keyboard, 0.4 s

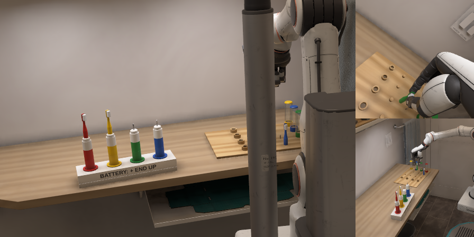R 251 488 1586, 0 100 0, -14 0 99, 0, tips 21 53 176, 23 80 178, 9 63 90, -14 60 80, -31 60 73. Camera 639, -3 31 95, 100 8 0

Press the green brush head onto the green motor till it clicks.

> a78 r36 s29 q5 middle 0 1 -1
